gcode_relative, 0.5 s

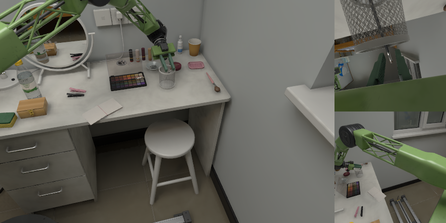R 976 17 116, -34 -85 -41, 93 -38 0, 26. Base. Camera 308 -703 772, 49 54 -68, 74 -67 0

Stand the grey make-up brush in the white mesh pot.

G91 G1 X16.3 Y39.7 Z54.4 A0.1 B0.2 C-0.5 S66.0
